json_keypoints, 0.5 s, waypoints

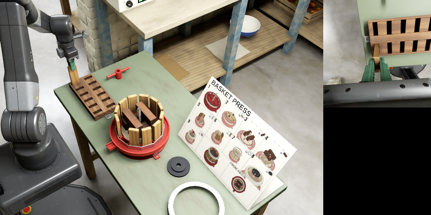R 366 338 135, 0 0 -100, 0 -100 0, 11. Base. Camera -5 -865 1210, 39 54 -75, 82 -58 1
{"arm": {"points": [366.5, 338.4, 254.6, 366.2, 353.6, 134.5, 366.3, 322.6, 134.6]}, "base": [0.0, 0.0, 0.000]}

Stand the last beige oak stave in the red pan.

{"arm": {"points": [358.1, 282.9, 310.0, 359.3, 292.5, 189.9, 356.3, 272.7, 190.0]}, "base": [-0.4, -0.3, 0.000]}
